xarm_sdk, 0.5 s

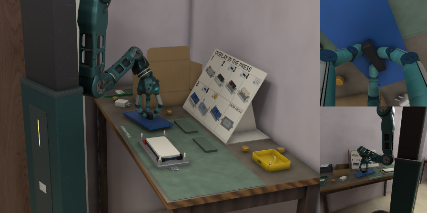R 316 -13 38, 1 0 -100, -32 95 -1, 31, tips 0 -28 153, 14 8 152, -24 14 153. Base. Camera -915 -1381 731, 65 68 -34, 73 -68 2
arm.set_servo_cartesian([315.5, -12.9, 38.0, -179.7, 0.2, -161.1])
arm.set_gripper_position(179)
arm.move_thumb(0.0, -27.6, 152.6)
arm.move_index(13.8, 8.0, 152.3)
arm.move_middle(-24.2, 14.0, 153.2)
base.move(0.0, 0.0, 0.0)

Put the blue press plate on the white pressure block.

arm.set_servo_cartesian([315.9, -12.9, 64.2, -179.7, 0.2, -161.1])
arm.set_gripper_position(93)
arm.move_thumb(0.0, -25.7, 151.9)
arm.move_index(-2.1, -1.0, 142.4)
arm.move_middle(-21.9, 12.8, 152.5)
